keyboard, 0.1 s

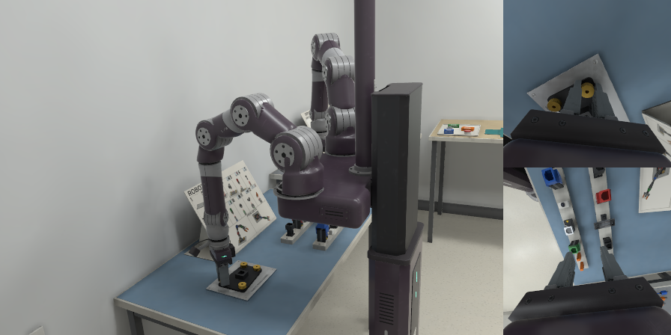R 243 508 1615, 0 100 -1, -85 0 53, 48. L -152 736 1201, 0 100 -1, -35 1 94, 23. Base. Camera 762, -2 29 96, 100 8 0

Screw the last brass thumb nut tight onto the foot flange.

L> e12 x17
